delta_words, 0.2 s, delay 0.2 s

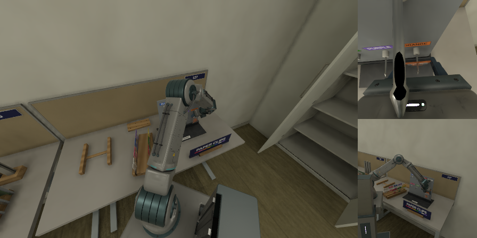R 142 625 722, -24 81 53, 91 0 41, 69. Base. Head -69 43. Camera 787, 0 68 73, 100 0 0

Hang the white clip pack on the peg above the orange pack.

R right 10 up 40 near 28 cw 1 B500500500 E501500
